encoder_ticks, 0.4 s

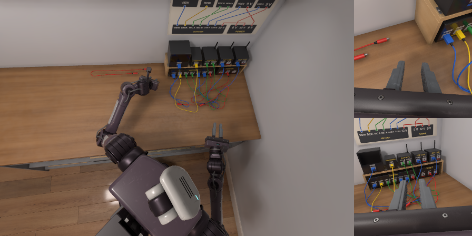R joints 2 30 -34 135 1 -35 25, 489 1 260, 83 56 -9, 56 -83 1, 20. L joints -7 28 33 114 -60 -60 70, 499 479 113, 65 28 -70, 40 -92 0, 29. Torso joints 641. Base. Camera 69 53 1149, 32 13 -94, 67 -73 12
2069,2386,1664,3584,2058,1654,2330,20,1972,2371,2423,3350,1366,1370,2844,29,641,0,0,2048

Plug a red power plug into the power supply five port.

2068,2386,1664,3584,2058,1654,2329,20,2025,2477,2484,3125,1278,1622,2664,29,641,0,0,2048
